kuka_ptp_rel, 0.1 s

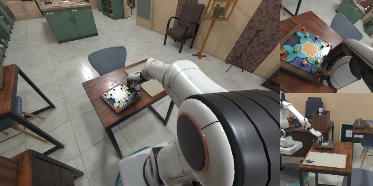R joints 16 -12 131 25 37 -67, 514 -38 64, 1 -2 -100, 96 28 1, 21, tips 22 45 177, 34 87 178, 9 88 178, -14 57 94, -30 56 85. Torso joints 295. Base. Camera 15 126 612, 64 -26 -73, -37 -93 0

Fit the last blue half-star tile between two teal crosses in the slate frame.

PTP_REL {A1 2.09, A2 0.66, A3 -1.78, A4 -0.29, A5 2.33, A6 -2.22}
GRIP(21.6)
